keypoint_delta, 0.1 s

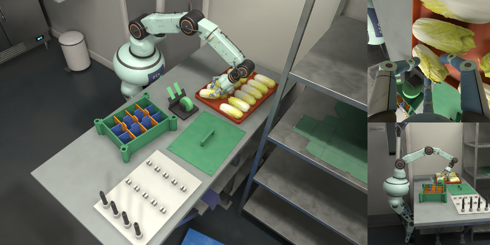R 176 1078 1212, -52 82 26, 38 49 -78, 48, tips 0 -29 145, 30 15 146, -31 15 146. Base. Camera 1152, 0 74 67, 100 -1 0

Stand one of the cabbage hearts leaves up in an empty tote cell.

R496480513506507488494492512t500500500i491497497m510497498 B500500500
